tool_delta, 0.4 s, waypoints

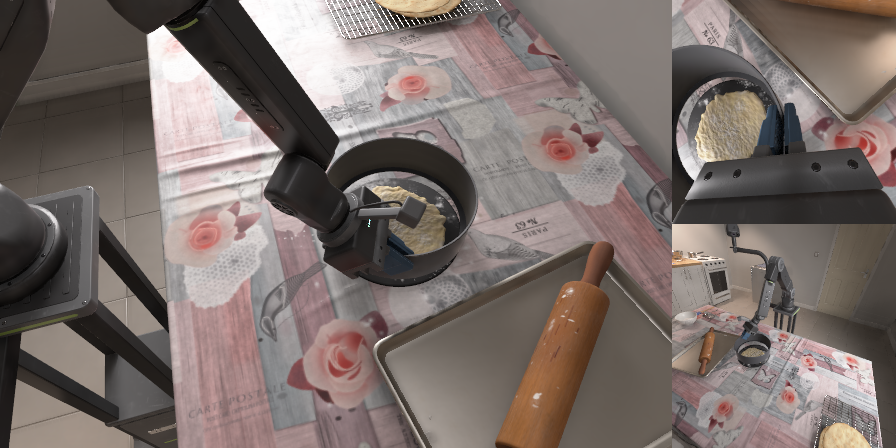R 61 549 317, 67 73 -11, -16 0 -99, 6. Camera 637, -3 82 57, 100 4 0

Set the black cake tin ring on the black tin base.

R481498521501500500494
